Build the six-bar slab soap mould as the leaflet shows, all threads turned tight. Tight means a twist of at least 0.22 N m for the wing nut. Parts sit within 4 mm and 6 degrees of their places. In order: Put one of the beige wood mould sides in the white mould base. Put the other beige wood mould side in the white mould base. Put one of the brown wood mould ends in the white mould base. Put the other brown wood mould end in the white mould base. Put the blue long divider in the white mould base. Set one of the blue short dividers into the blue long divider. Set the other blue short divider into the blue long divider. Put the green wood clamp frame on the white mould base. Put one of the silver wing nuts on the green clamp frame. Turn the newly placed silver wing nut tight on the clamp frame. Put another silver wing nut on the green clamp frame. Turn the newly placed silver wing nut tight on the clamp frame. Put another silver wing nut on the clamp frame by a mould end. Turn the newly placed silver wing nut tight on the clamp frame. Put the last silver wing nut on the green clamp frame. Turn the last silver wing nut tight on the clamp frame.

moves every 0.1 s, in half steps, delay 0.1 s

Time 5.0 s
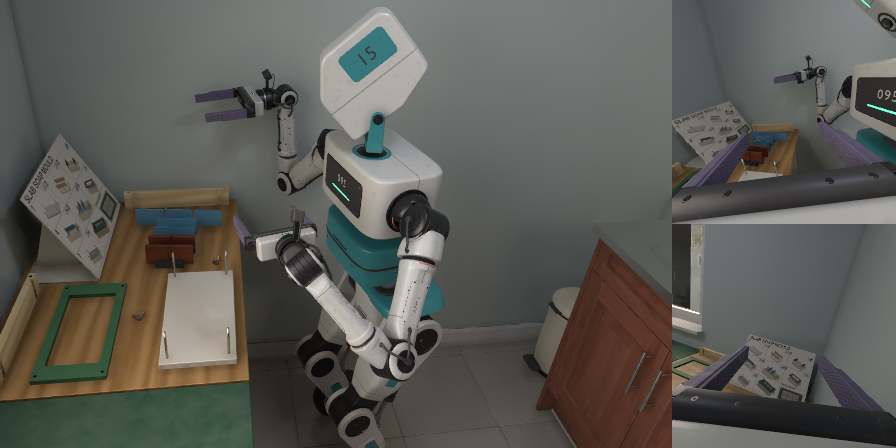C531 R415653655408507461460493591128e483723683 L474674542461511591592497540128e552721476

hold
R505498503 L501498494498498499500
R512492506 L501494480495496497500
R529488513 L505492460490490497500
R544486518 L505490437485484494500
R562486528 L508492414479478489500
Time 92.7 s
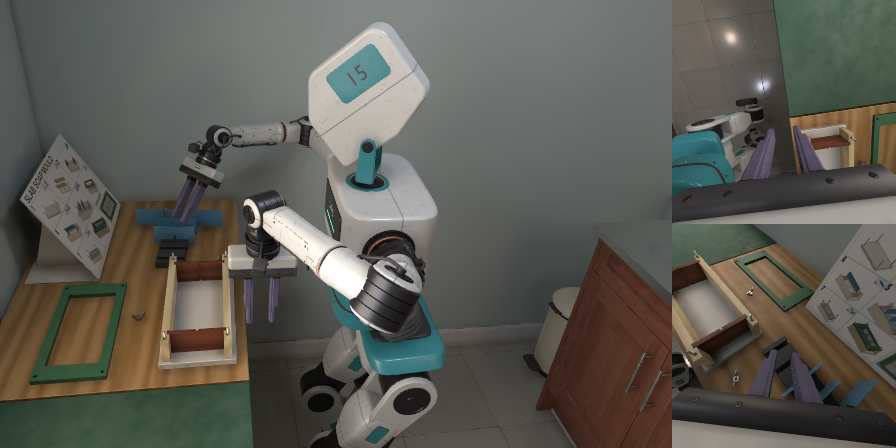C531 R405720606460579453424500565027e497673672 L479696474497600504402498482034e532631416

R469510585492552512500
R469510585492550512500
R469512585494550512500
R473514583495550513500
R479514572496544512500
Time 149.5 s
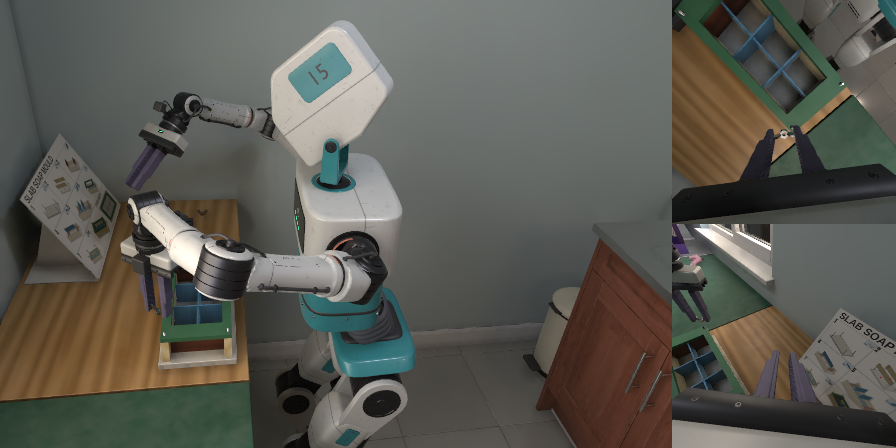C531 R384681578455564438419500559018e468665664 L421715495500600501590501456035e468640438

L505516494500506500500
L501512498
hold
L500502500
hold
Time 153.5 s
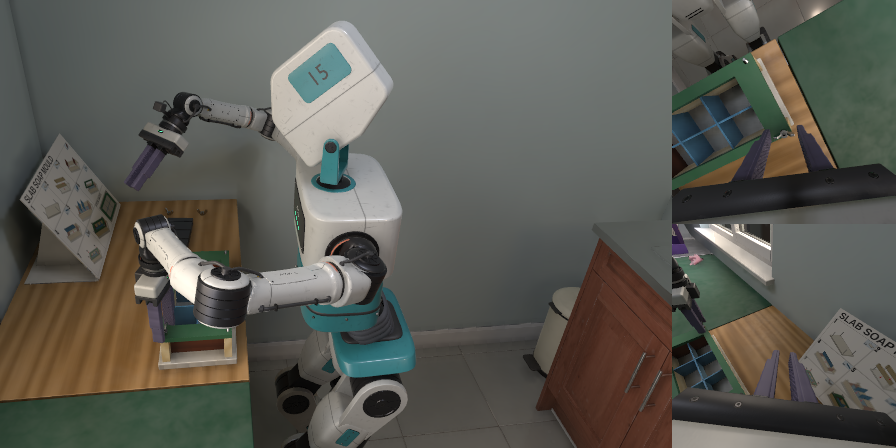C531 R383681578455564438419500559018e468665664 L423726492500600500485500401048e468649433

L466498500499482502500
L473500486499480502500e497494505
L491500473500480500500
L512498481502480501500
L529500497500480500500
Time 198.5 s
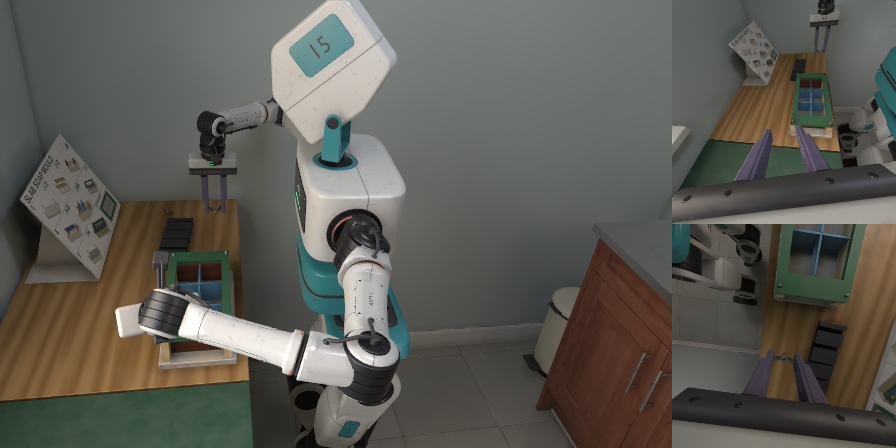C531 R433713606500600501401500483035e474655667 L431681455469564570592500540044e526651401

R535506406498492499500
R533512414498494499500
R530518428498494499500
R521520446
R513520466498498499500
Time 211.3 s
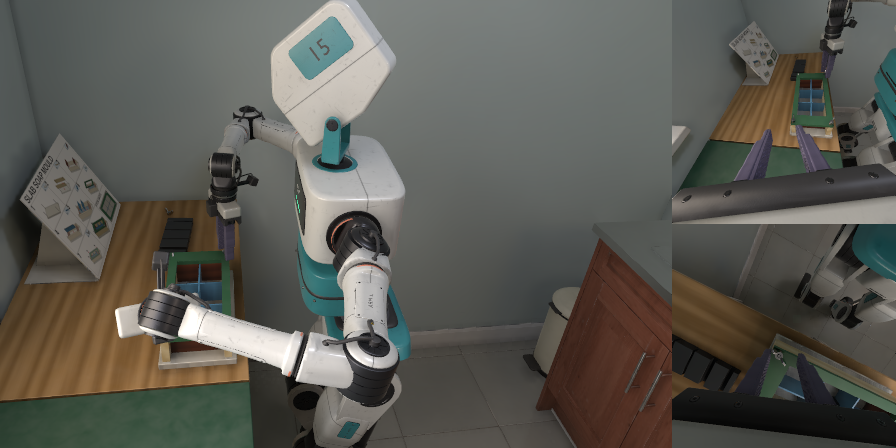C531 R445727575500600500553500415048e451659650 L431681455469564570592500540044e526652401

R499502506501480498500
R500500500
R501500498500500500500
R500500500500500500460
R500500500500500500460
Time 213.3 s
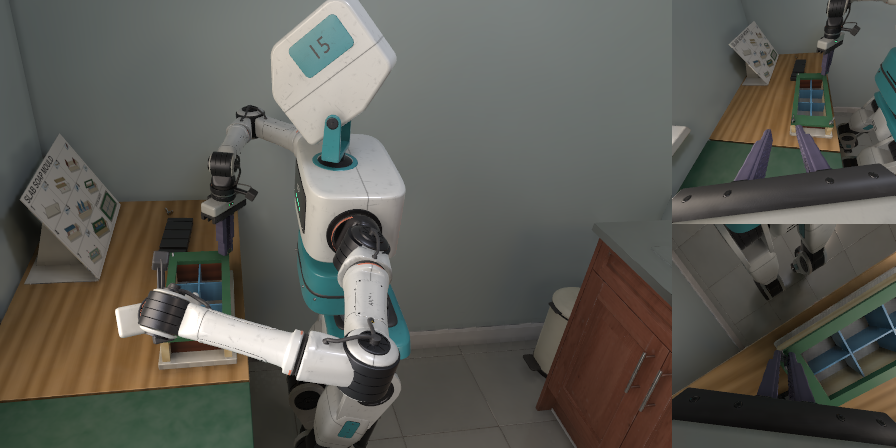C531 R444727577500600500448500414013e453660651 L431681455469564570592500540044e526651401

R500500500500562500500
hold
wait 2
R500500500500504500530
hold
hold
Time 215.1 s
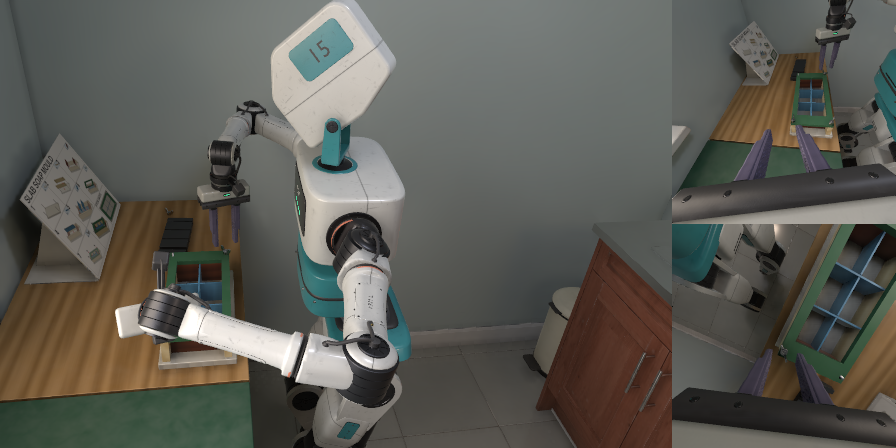C531 R444717577499600501411500454044e452656651 L431681455469564570592501540044e526652401

R476432533500512500500
R464446551500516500500
R451466569500520500500
R439484583500524500500
R435496590500528500500
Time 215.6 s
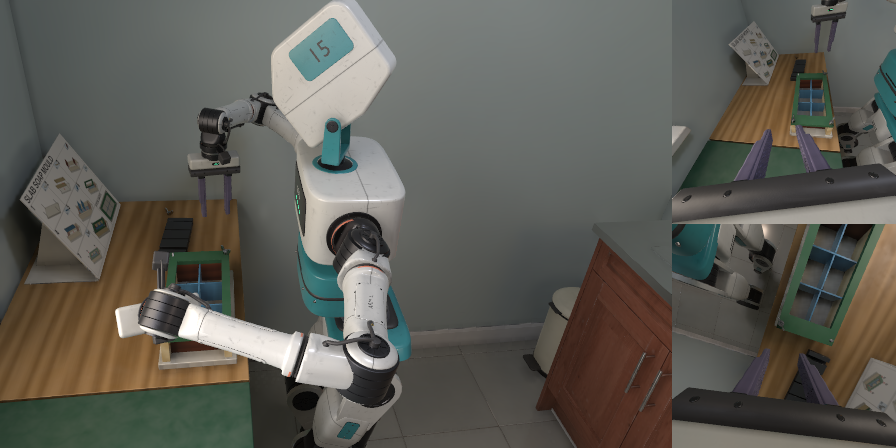C531 R436703588499600500406499465052e459651657 L431681455469564570592501540044e526652401

R434502592502528501500e540500527
R434508594502528501500
R432512593502528501500
R433516591502528501500
R433520591502528501500
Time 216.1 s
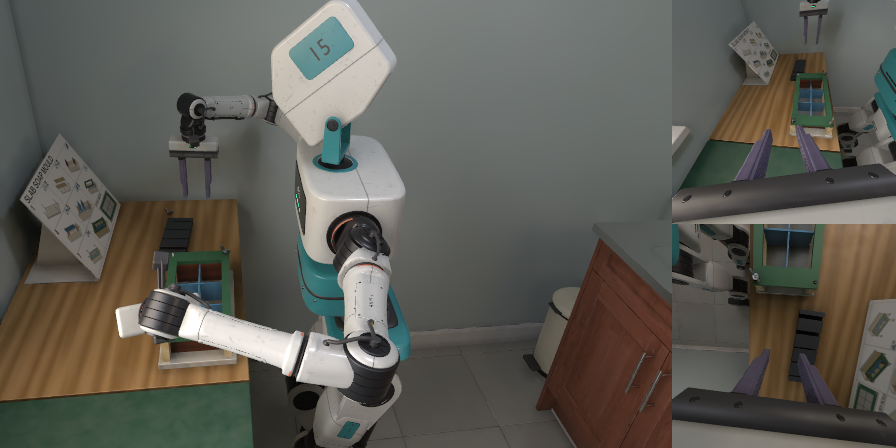C531 R418704613500600500400500491052e470653665 L431681455469564570592501540044e526652401

R434526592502528501500
R435532590502528501500
R435538586503528504500
R436544584503528504500
R439552579502526501500
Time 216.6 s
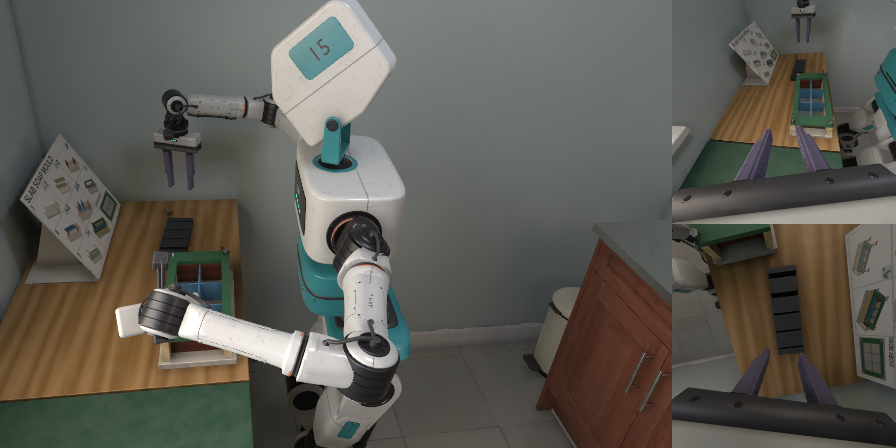C531 R399712639500600500402500520052e469655665 L431681455469564570592501540044e526652401

R444562574502526501500
R450568566503526504500
R458568555503524504500
R467562542502520501500
R474554529502516501500
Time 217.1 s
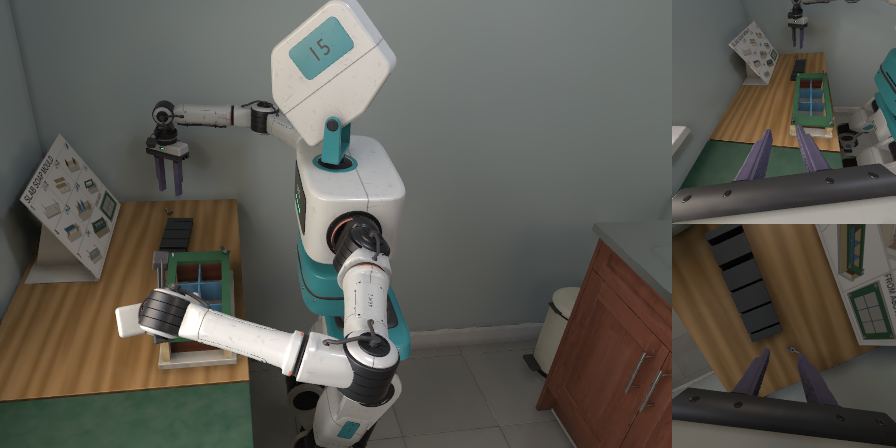C531 R386728657500600499410501543052e462659660 L431681455469564570592501540044e526652401

R482538518504510502500
R490524511503506504500
R495512504
hold
R498500499500500500500
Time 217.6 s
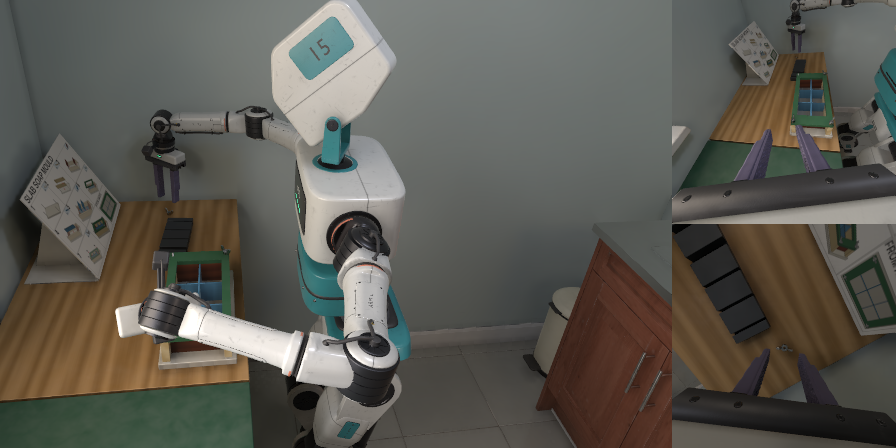C531 R383736661499600500413499549052e458663656 L431681455469564570592501540044e526652401

hold
hold
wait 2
R500510500
R500522500
R498536499e494504495
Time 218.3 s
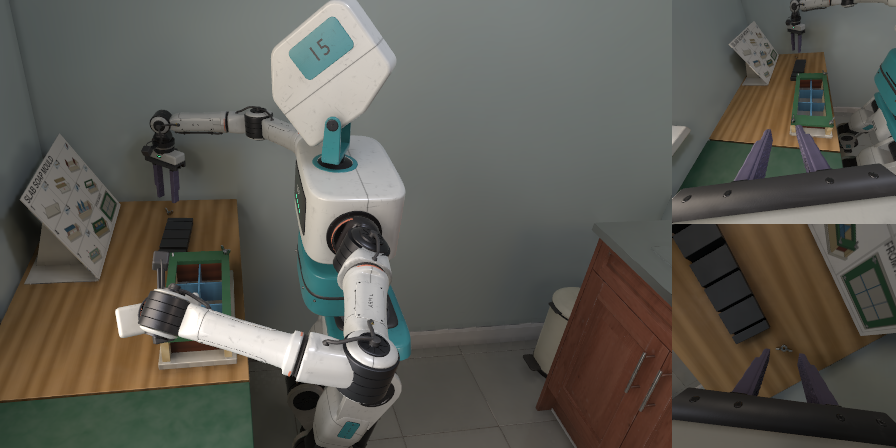C531 R383736661499600500413499549052e458663656 L431681455469564570592501540044e526652401

R499544497500502500500
R500542500
R502538501
R500524500
R498514499
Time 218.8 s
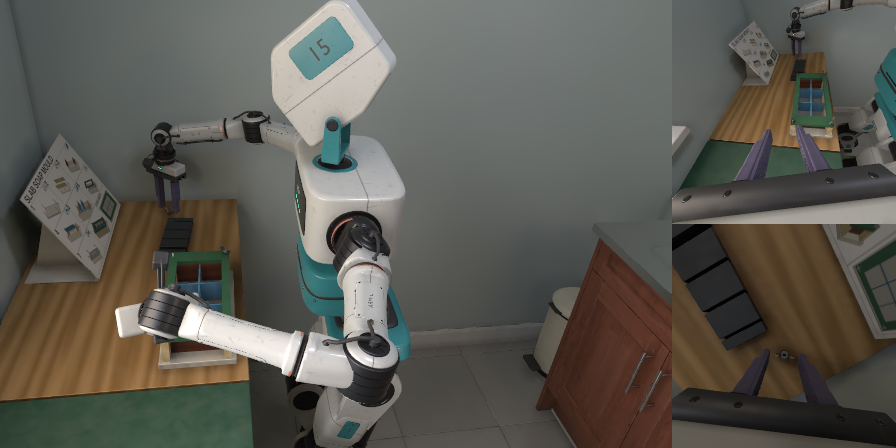C531 R383747661499600500413499550052e457666655 L431681455469564570592501540044e526652401

hold
R500502500
hold
hold
R500500500500500500460
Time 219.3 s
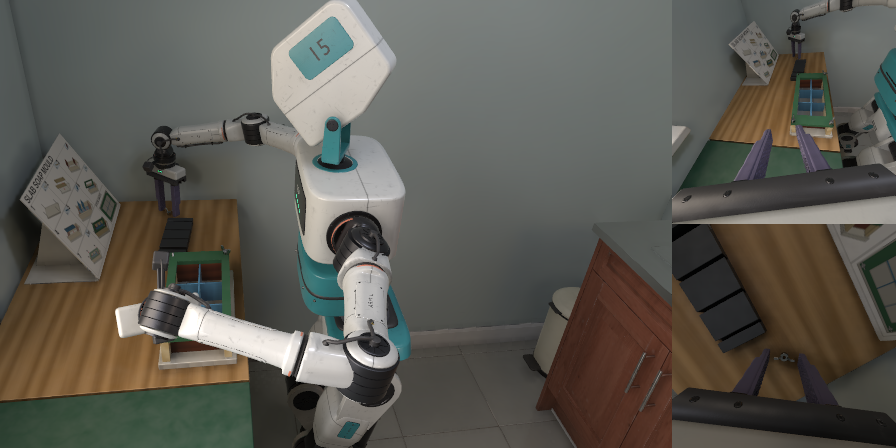C531 R383749661499600500413499550052e457666654 L431681455469564570592501540044e526652401

R500500500500500500460
R500500500500500500460
hold
R500500500500500500464
hold
R500498500
R500492500
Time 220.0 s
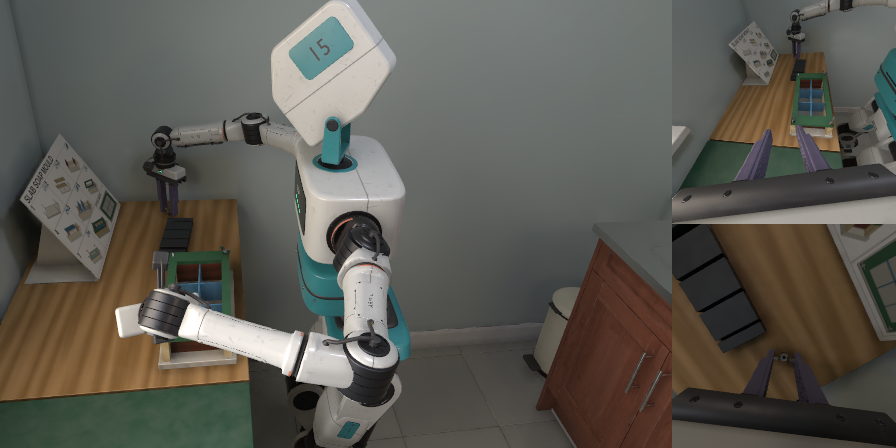C531 R383749661499600500413499550035e457666654 L431681455469564570592501540044e526652401

R500484500
R502470496
R502452492
R506436480
R509426469
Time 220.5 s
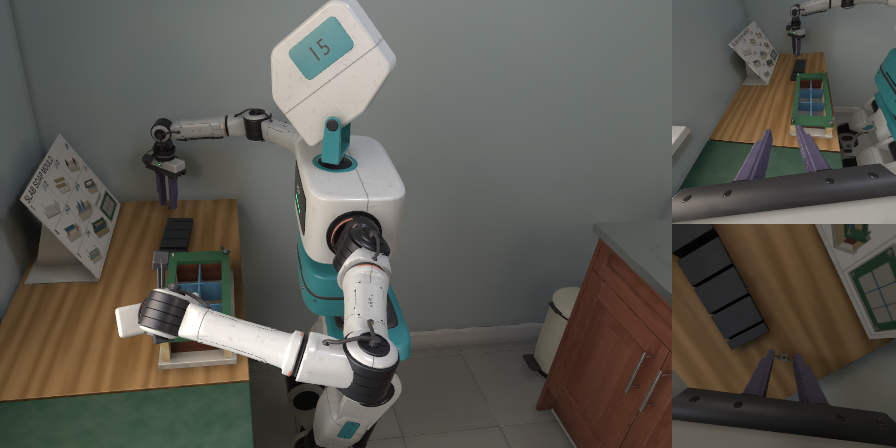C531 R383740660499600500413499550035e458664656 L431681455469564570592501540044e526652401

R516426452
R520430436
R523438424
R526448414
R527458408
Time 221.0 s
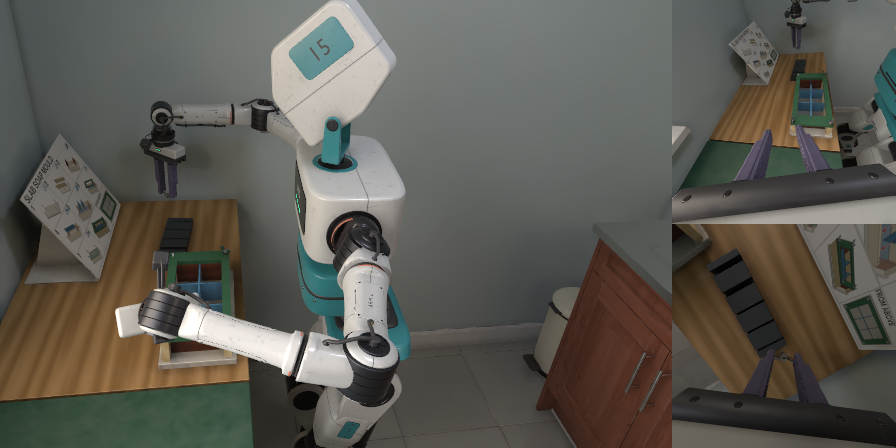C531 R387723646498600501413498550035e462658660 L431681455469564570592500540044e526652401

R526464406
R528472402
R529478400
R529482400
R529486400e473490475
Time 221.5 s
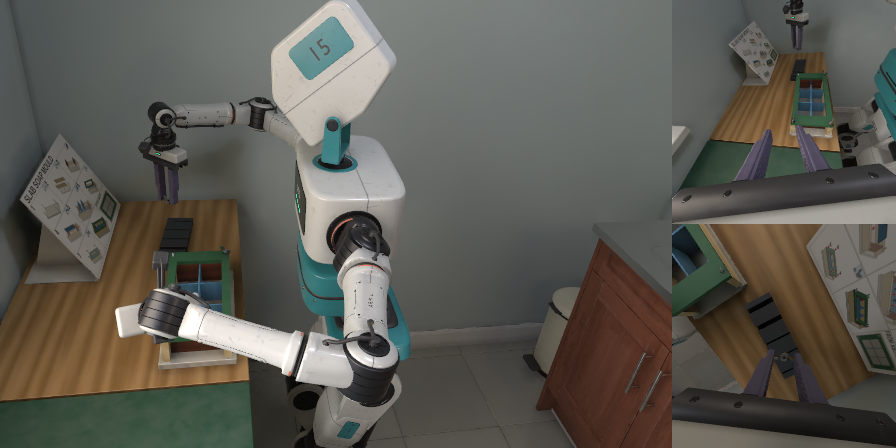C531 R396713617499600501413499550035e460656658 L431681455469564570592500540044e526652401

R528492397e471490474
R528494397
R530498398
R529504400
R528510406
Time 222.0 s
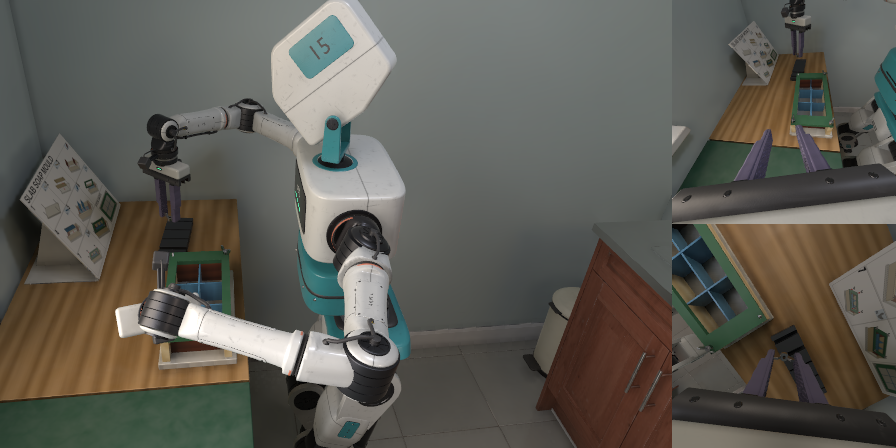C531 R404712590499600501413499550035e451654649 L431681455469564570592500540044e526651401

R525514416
R518520435
R512522455
R507520477
R503516490
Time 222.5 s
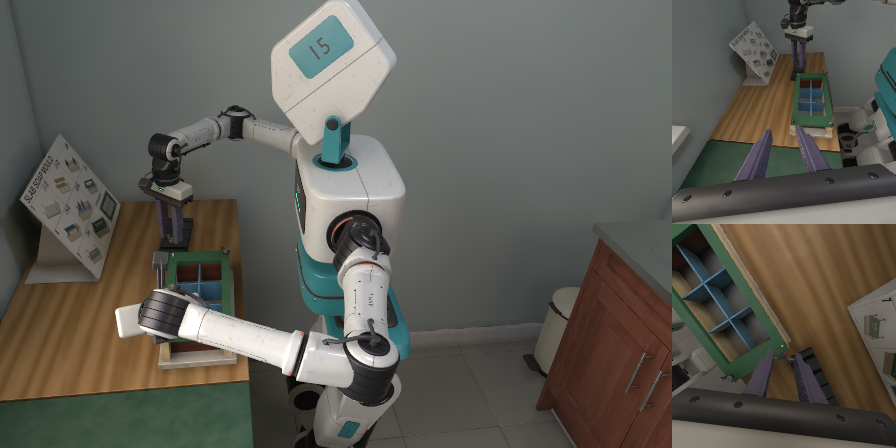C531 R409716572499600501413499550035e443656639 L431681455469564570592500540044e526651401

R501510498
R500506500
hold
hold
hold
R500502500500498500500
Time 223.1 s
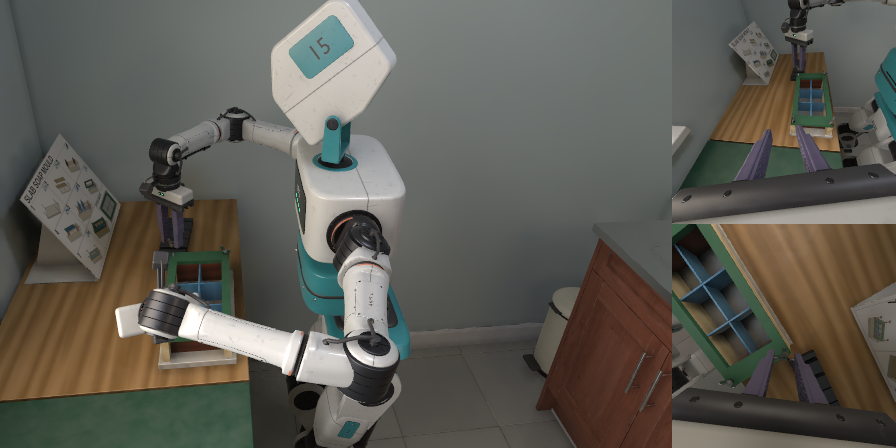C531 R409718571499600500413499550035e443658638 L431681455469564570592501540044e526651401

R500506500500496500500
R500510500500496500500
R498512499500494500500
R500512500500494500500
R501512498
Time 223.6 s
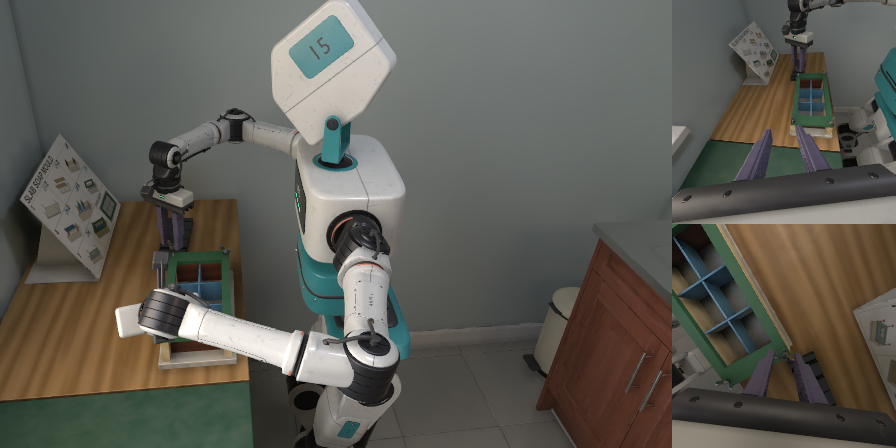C531 R409720571499600500412499547035e443658638 L431681455469564570592501540044e526651401

R500510500e501496503
R500510500
R500510500
R500512500
R500512500
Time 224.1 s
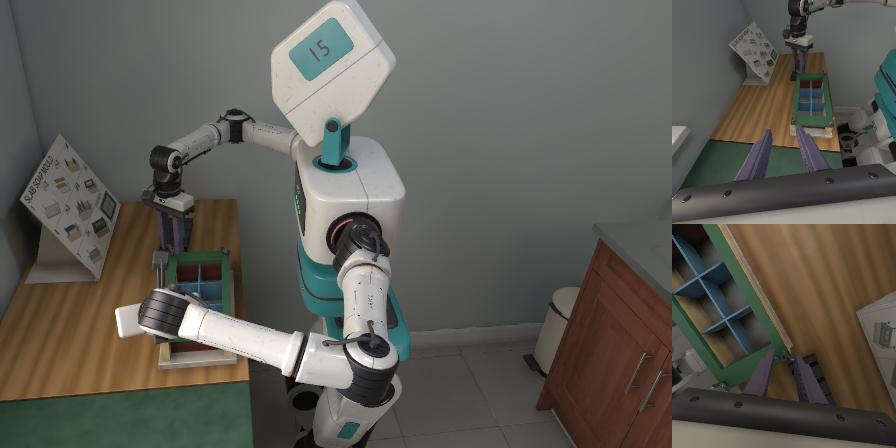C531 R409724571499600500411499546035e443659638 L431681455469564570592501540044e526652401

R500510500
R500512500
R500510500
R500500500
hold
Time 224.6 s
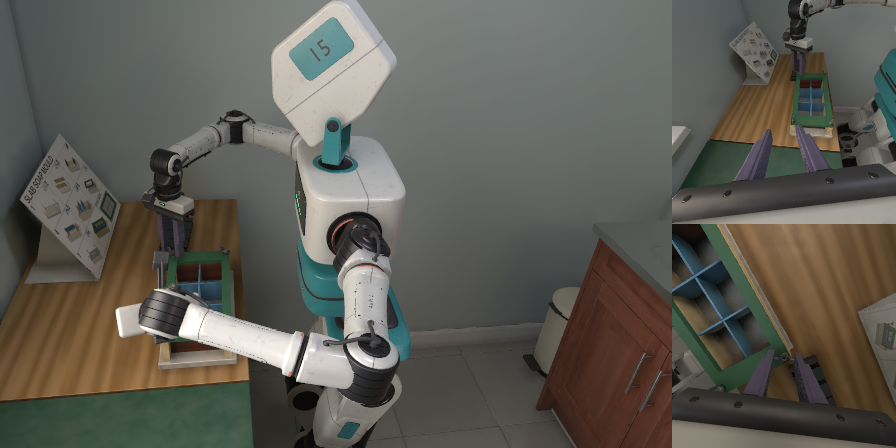C531 R409725571499600500411499546035e443660638 L431681455469564570592501540044e526652401

hold
hold
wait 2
R501500503500540500500
R502500501500582500500
R502500501500602500500
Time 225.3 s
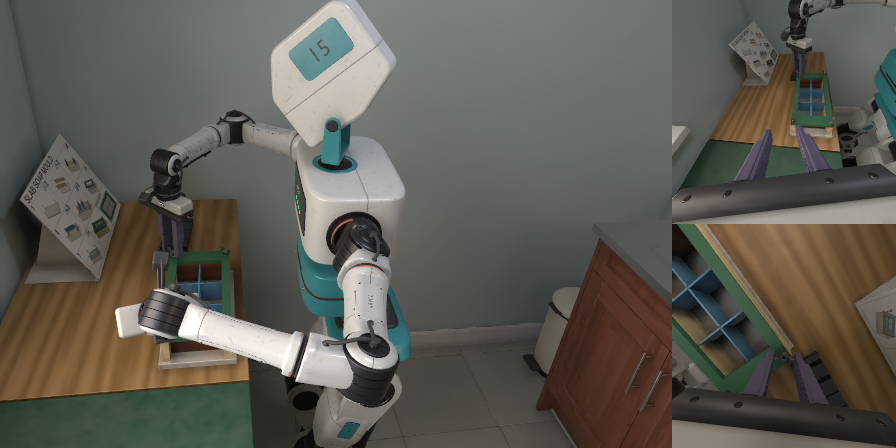C531 R409725571499600500422499563035e443660638 L431681455469564570592500540044e526652401

R502500501500606500500
R502500501500602500500
R502500501498592499500
R502500501498566499500
R502500501500538500513e501494503
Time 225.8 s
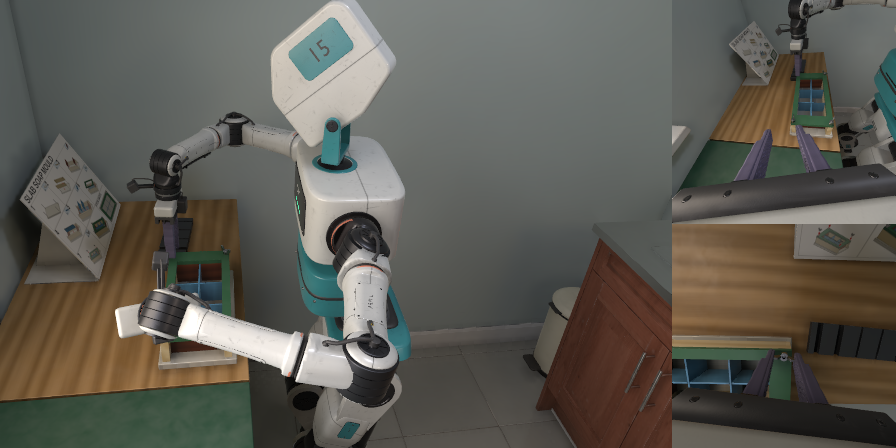C531 R409725570499600500501500600035e443661638 L431681455469564570592500540044e526652401

R502500501500518500500
hold
hold
hold
hold
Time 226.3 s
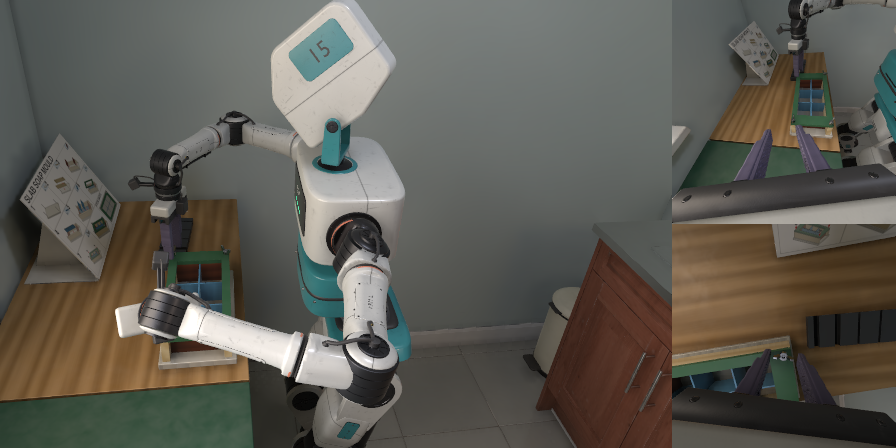C531 R409725571499600501514500599048e443660638 L431681455469564570592501540044e526652401

R496500500500498500500
R479502501500490500500
R465502498500482500500
R472502484499480497500
R490502472500480500500
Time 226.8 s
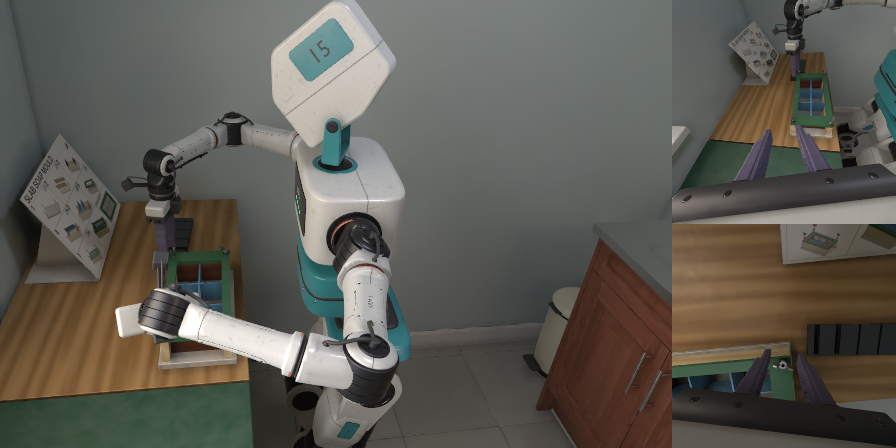C531 R405726570500600500505500600048e442660636 L431681455469564570592501540044e526652401

R514500482499480502500
R530500499500480500500
R538500509500480500500
R541500508500480500500
R540500501500478500500
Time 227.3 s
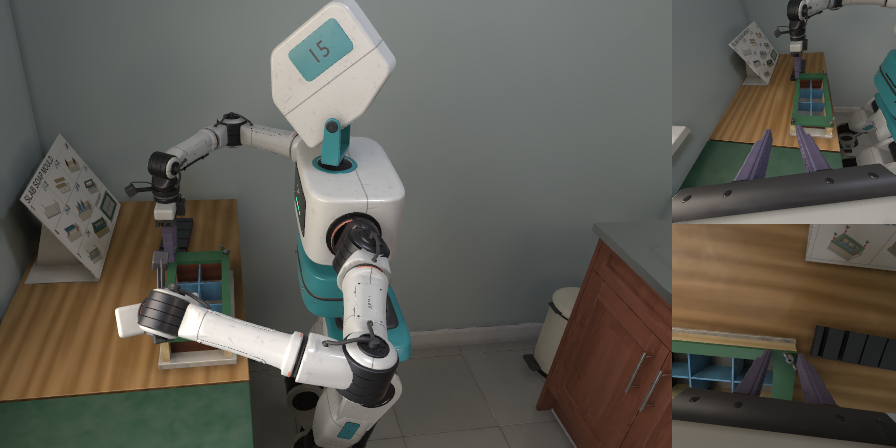C531 R410726568500600500486500599048e441661636 L431681455469564570592500540044e526652401

R535500493501480498500
R528500481501480498500
R519500472500480500500
R507500470498478499500
R495500470498480499500
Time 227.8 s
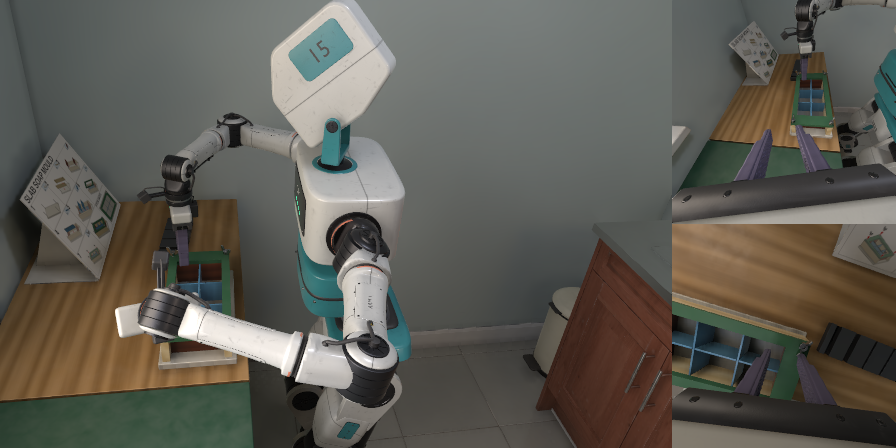C531 R418726564499600500466499594049e441661636 L431681455469564570592500540044e526652401

R483500476500480500500
R474500484500480500500
R471500487500480500500
R470498489499478502500
R474500502500478500500
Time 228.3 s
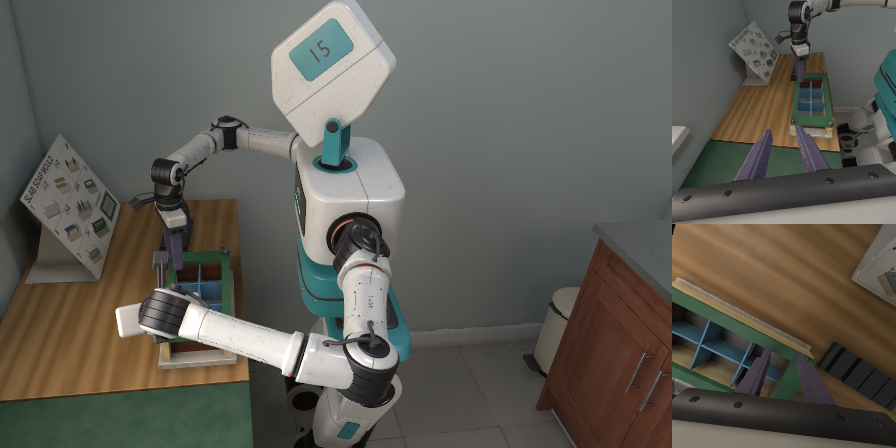C531 R413726559500600500451500587048e438661630 L431681455469564570592501540044e526652401

R477500518500480500500
R483500529499480502500
R487500534499480502500
R502500535500480500500
R518500534500480500500
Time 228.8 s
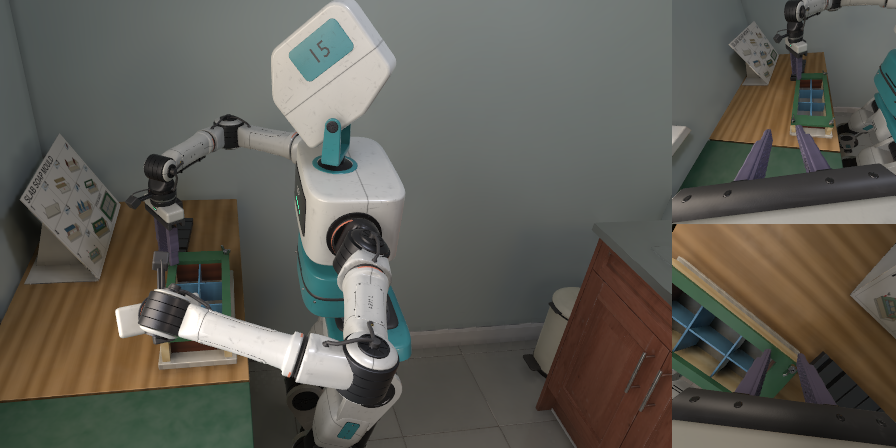C531 R408726564500600500433500574048e439661632 L431681455469564570592501540044e526652401

R526500533502480501500
R528502533502480501500
R532502525501480498500
R533500515501480498500
R533500501501480498500
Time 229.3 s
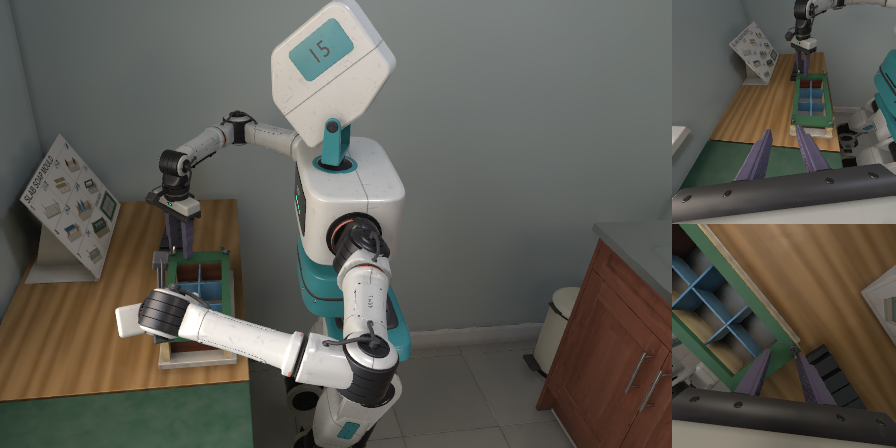C531 R414726572500600500421500561048e444661641 L431681455469564570592501540044e526652401

R532500490501480498500e501492503
R524500481501480498500
R512500472500478500500
R499500470500478500500
R490500472500480500500
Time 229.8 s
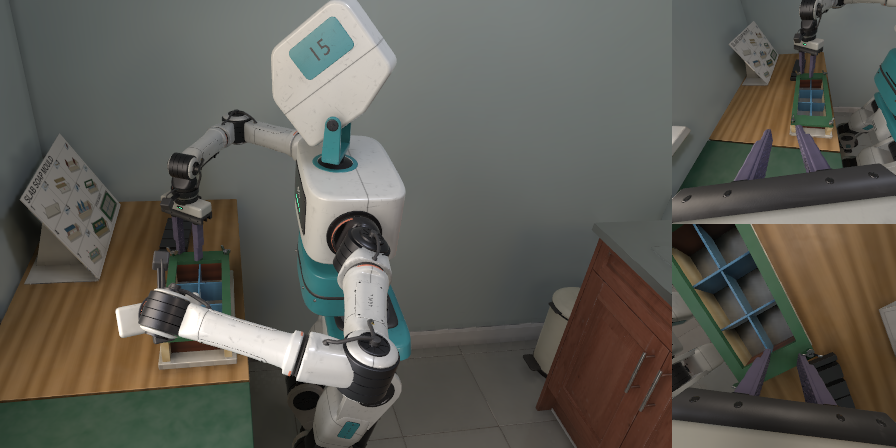C531 R421726568500600500410500543048e444660640 L431681455469564570592501540044e526652401

R486500470500480500500
R484500474500480500500
R477500488500480500500
R472500501497480501500
R480498503497488501500
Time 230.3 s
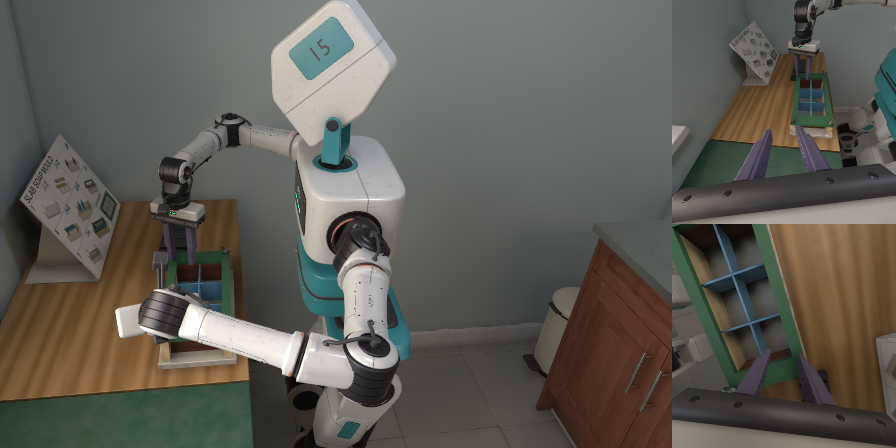C531 R417726563501600501404500527048e440660633 L431681455469564570592501540044e526652401

hold
R496500500
hold
R496500503502498501500
R486500511502492501500
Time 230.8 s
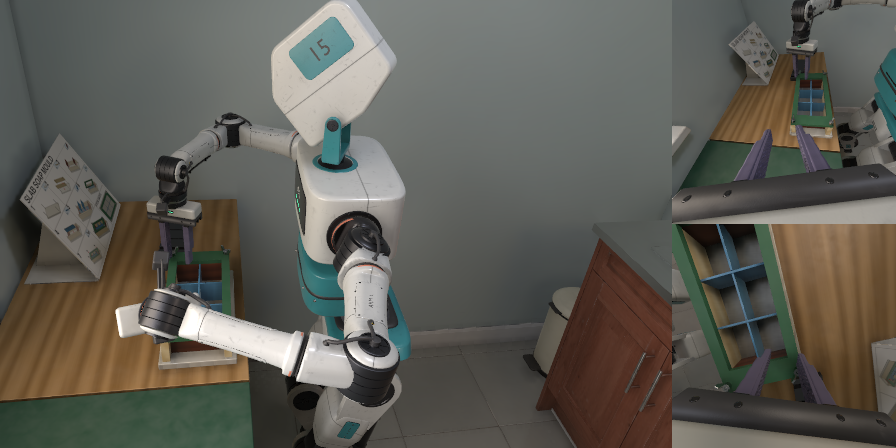C531 R415726563501600500402501522047e440660634 L431681455469564570592501540044e526652401

R478500520500484500500
R483500532499480502500
R494500537500480500500
R499500542502480501500
R502500544502480501500
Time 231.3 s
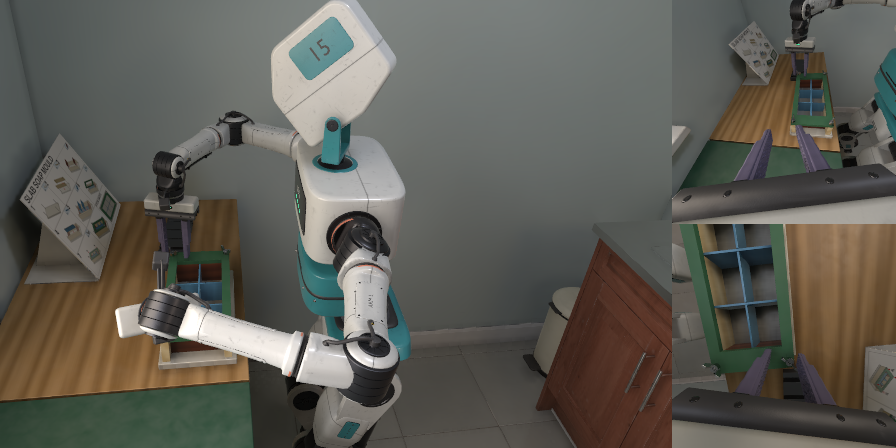C531 R412726568500600500400500507048e442660637 L431681455469564570592501540044e526652401

R511502539500480500500
R518502530500480500500
R526500520501480498500
R531500509501480498500
R530500498501480498500
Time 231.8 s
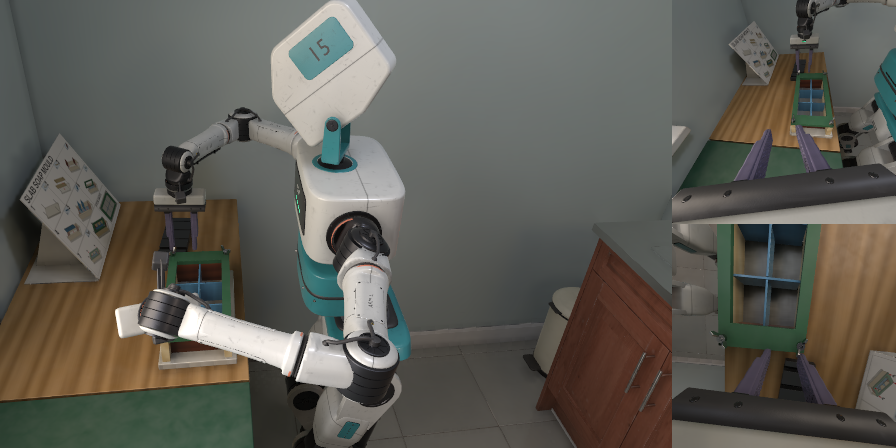C531 R416726578500600500401500486049e448660645 L431681455469564570592500540044e526652401

R525500486501480498500
R516500477501480498500
R512500472500478500500
R509500469498478499500
R503500468500480500500
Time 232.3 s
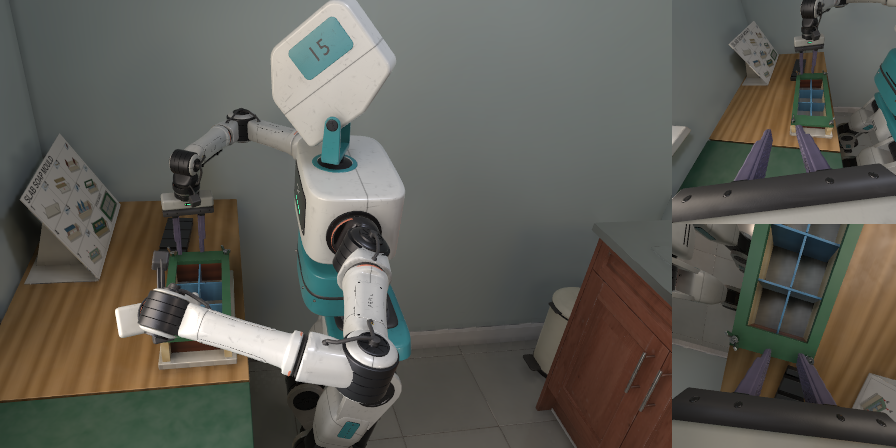C531 R421726573500600500406500467048e447660644 L431681455469564570592500540044e526652401

R488500476500480500500
R475500483500478500500
R468500492500480500500
R465500498500480500500
R467500512499480502500
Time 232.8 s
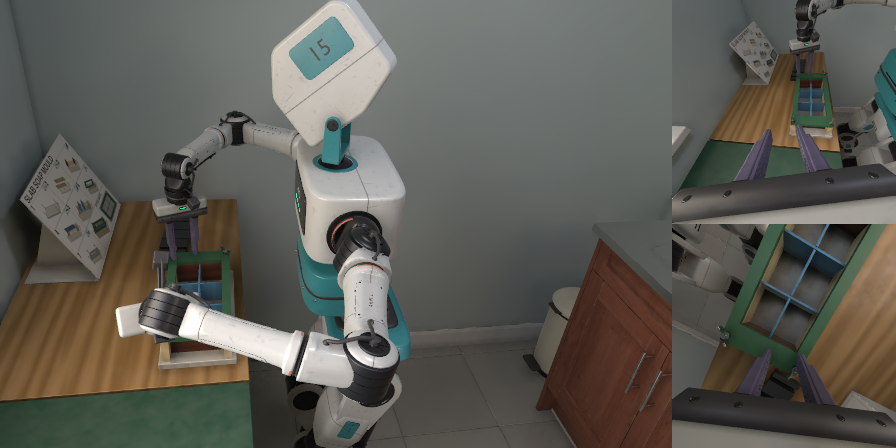C531 R416726569501600501414501450047e443660639 L431681455469564570592501540044e526652401

R471500526499480502500
R471500535499480502500
R472500537500480500500
R484500535500480500500
R499500533500480500500
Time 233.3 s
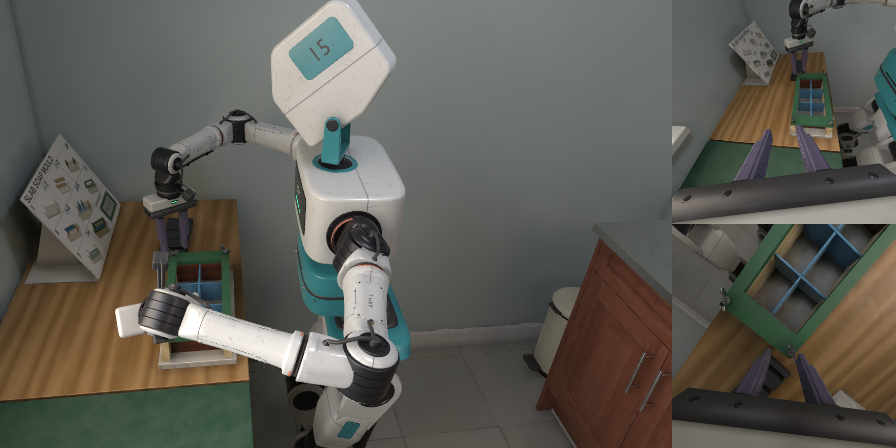C531 R409726576501600500425500433048e445660641 L431681455469564570592501540044e526652401

R510500532502480501500
R517500529502480501500
R525500517500480500500
R528500503501480498500
R528500490501480498500
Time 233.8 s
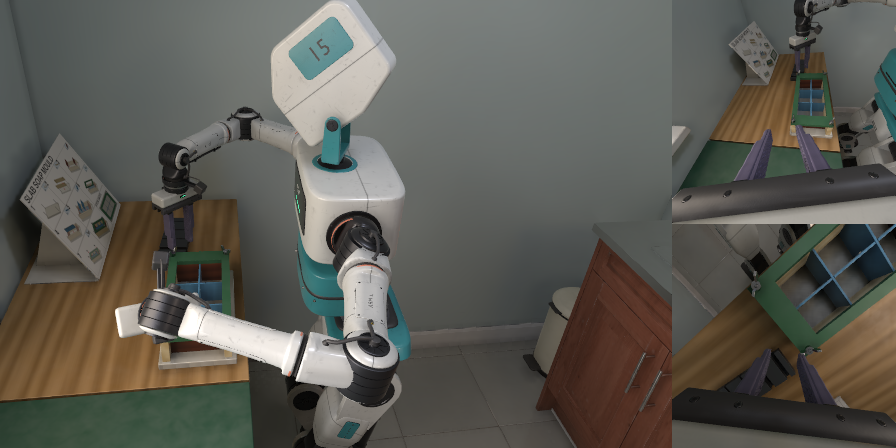C531 R413726582500600500439500420048e449660647 L431681455469564570592501540044e526652401

R527500482500478500500e498490499
R526500480500478500500e496492495
R520500479500478500500
R505500473501480498500
R491500470499480497500
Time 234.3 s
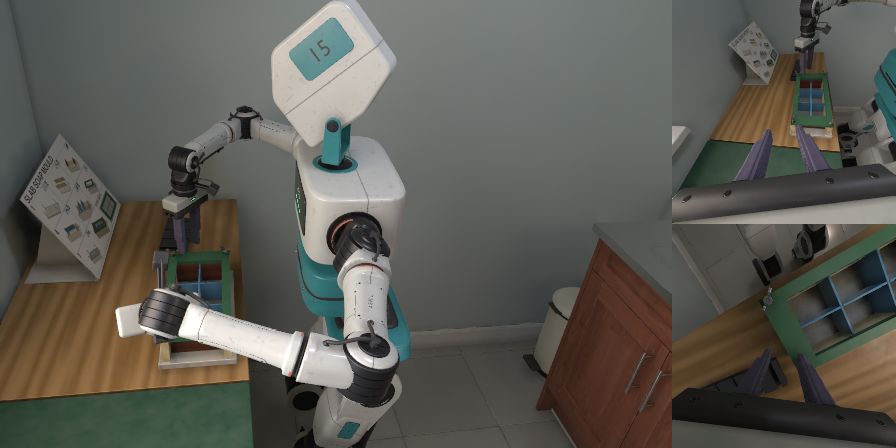C531 R418726578499600501457500410048e449659647 L431681455469564570592501540044e526652401

R480500474498480499500
R473500477498480499500
R467500490500488500500
R463500501499490502500
R471502494499458502500
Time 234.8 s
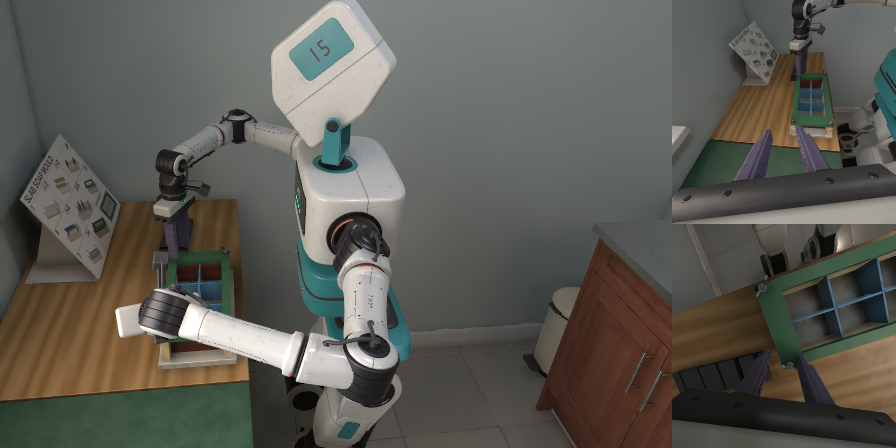C531 R412726573501600501471501404048e444659640 L431681455469564570592501540044e526652401

R483504485499428502500
R494504486500444500500
hold
hold
hold
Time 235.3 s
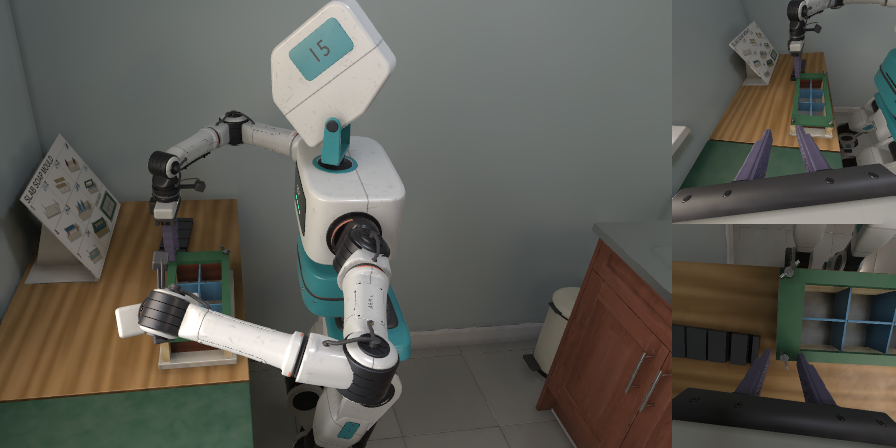C531 R409727571501600500508500400048e442660638 L431681455469564570592501540044e526652401

R500500500500500500460
R500500500500500500460
R500500500500500500460
R500500500500500500464
hold
hold
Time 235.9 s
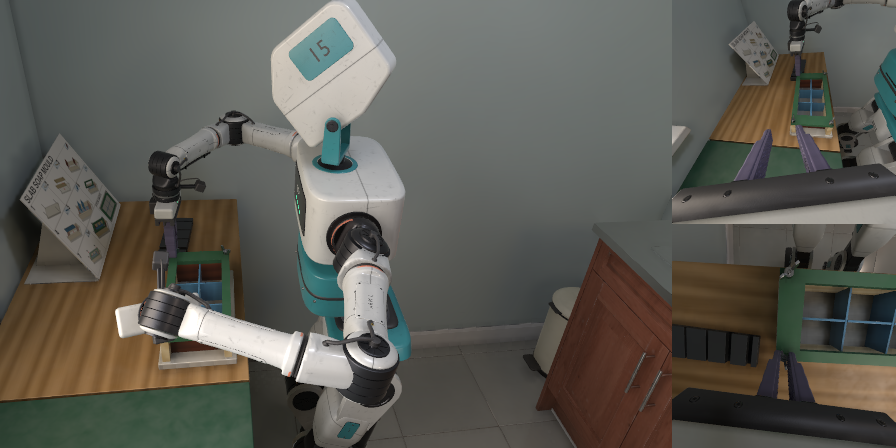C531 R409727570500600500508500400013e442660638 L431681455469564570592501540044e526652401

R499500502500524500500
R499500502500564500500
R499500502502592501500
R499500502502600501500
R499500502500600500500e500496500
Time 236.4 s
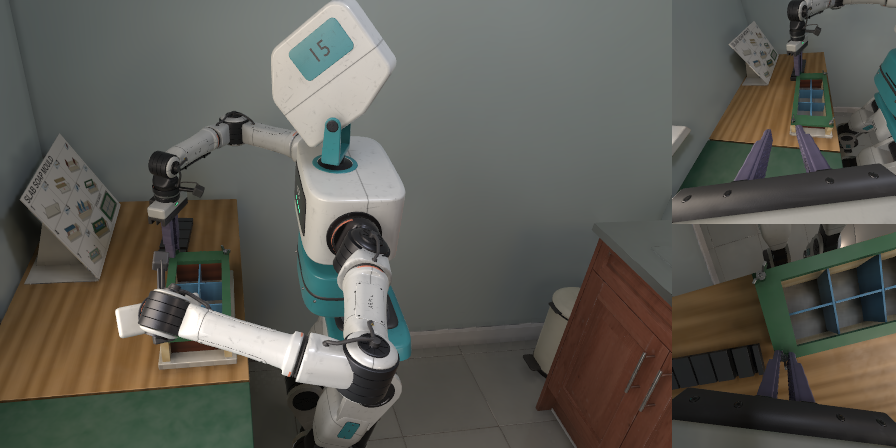C531 R409727570500600500477500403013e442660638 L431681455469564570592501540044e526652401

R499500502500600500500
R499498502500600500500
R499498502500602500500
R500498500502602501500
R499498502502602501500
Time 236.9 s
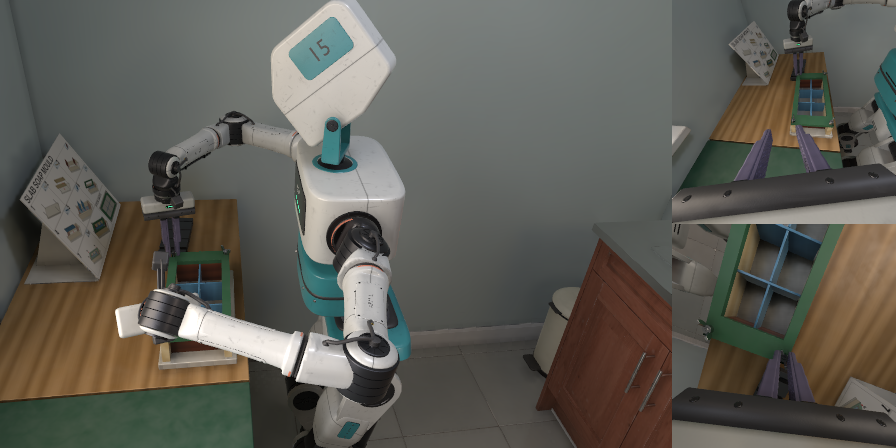C531 R409727570500600500404500470013e443661638 L431681455469564570592500540044e526652401

R500498500500580500500
R500498500500540500500
hold
hold
hold
